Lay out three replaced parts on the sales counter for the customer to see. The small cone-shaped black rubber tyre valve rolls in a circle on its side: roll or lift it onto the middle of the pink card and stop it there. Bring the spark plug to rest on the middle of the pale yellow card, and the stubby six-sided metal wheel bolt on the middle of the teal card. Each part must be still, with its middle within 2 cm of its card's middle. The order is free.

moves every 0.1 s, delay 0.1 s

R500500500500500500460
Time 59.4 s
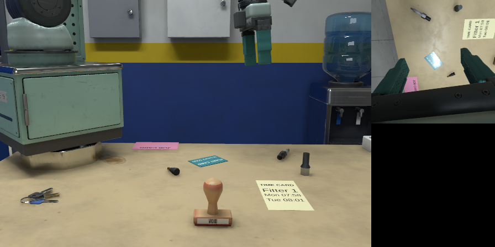C513 R542515465509599493513492401094e472419501

R503506496500501499460
R509514490501503498462
R514522484502507496500
R517525482502511493500
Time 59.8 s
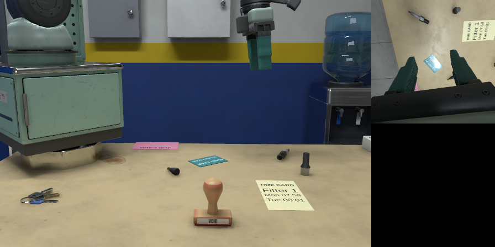C513 R545519462511599494510492401053e475420500

R518527481502514490500
R518527481502514490500
R518526480501514490500
R518526480500514490500
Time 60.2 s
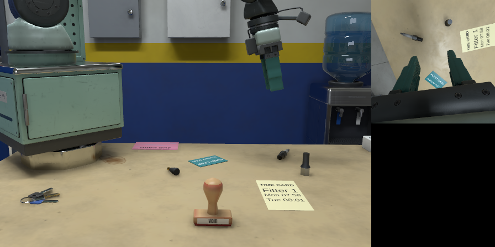C513 R552530454522597493490495401050e482426496

R518527480500514489500
R518526480500514489500
R518528478499514490500
R519530478499513490500
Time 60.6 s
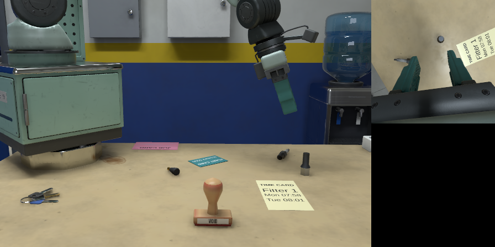C513 R560541446534593487470498405050e489432491

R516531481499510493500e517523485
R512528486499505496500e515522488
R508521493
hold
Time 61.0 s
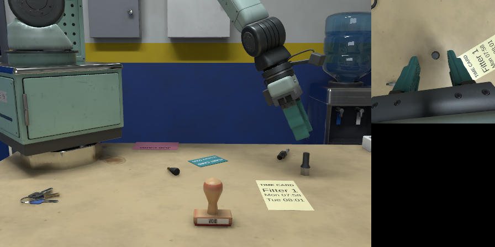C513 R566554439540590482459500409050e496442485

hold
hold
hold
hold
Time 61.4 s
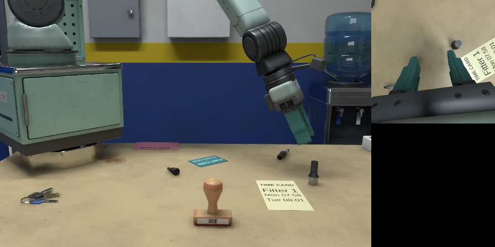C513 R566555439540590482459500409050e497443483

R500500497500501500500
R499500486500503500500
R498500473500505500500
R498500465500506500500
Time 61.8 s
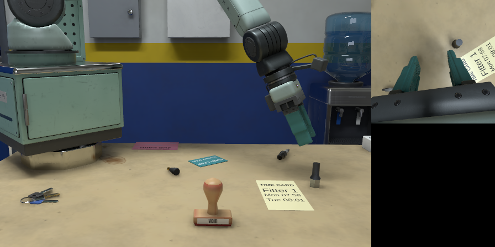C513 R566555435540590480456500410050e497444483

R499500467500506500500
R499500478
hold
R500500499
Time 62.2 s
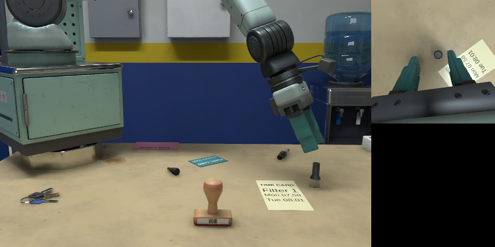C513 R565555424538590478451500413050e499445477

hold
R501501499
R502508496
R504516492
R504521492
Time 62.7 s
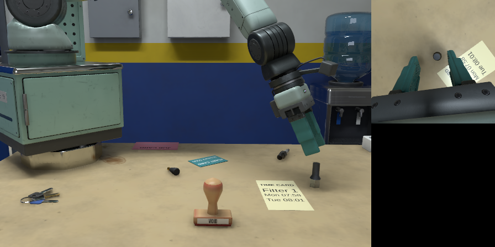C513 R566557423538590478451500413050e500446476

R502522494
R501517498
R500513499
hold
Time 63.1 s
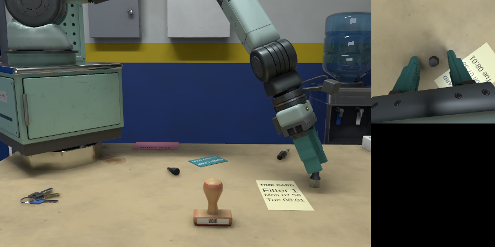C513 R567565421538590478451500413050e503452472

R500502500
hold
hold
R500500500501501500460
R500500500501501500460
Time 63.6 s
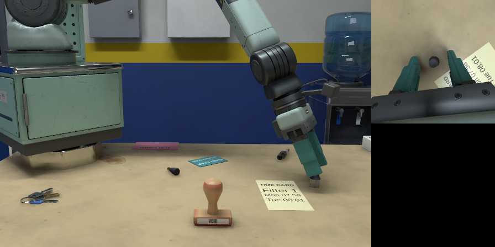C513 R567566421538590478451500413050e503453471

R500500500500500500460
R500500500500500500468
R500500500500500500500
hold
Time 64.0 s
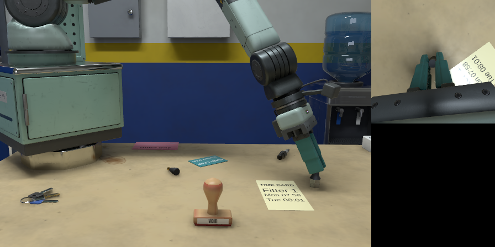C513 R567566421538590478450500413013e503453471

hold
hold
R499494500
R498483501e496489509
R491472507
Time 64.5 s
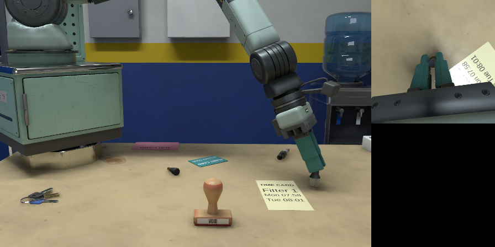C513 R566564421538590478450500413013e503453471

R480469516500501500500
R469474524500502500500
R461483531500502501500e479464517
R456492534500503501500e481476530
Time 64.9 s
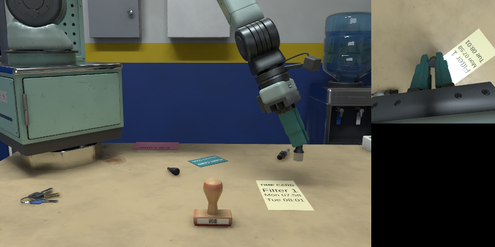C513 R557553428538590478449501414013e497440476

R454498536500503501500e481488546
R454500534500503501500
R455501534500504500500
R454502535500504500500
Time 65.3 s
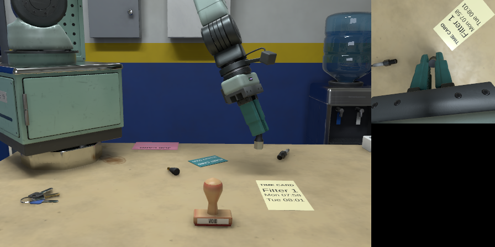C513 R539551442537590476445501417013e489433492

R456504533499503500500
R458510532499503501500
R463518529500503501500
R471525522
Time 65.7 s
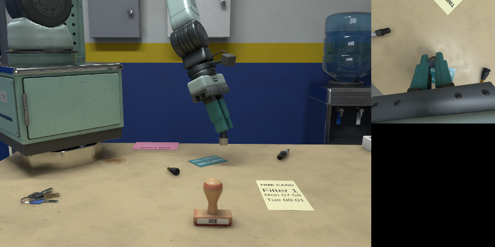C513 R521554456535590474441500419013e478435513

R483525513500501500500
R492522506
R498516502
R499510500
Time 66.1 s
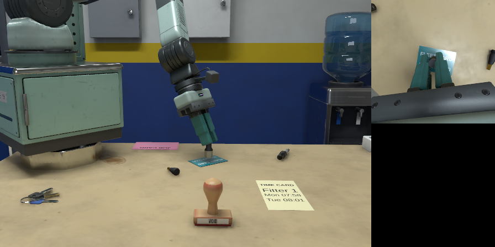C513 R515564461535590473440500420013e475447524

hold
hold
hold
R501500500500500500537
hold
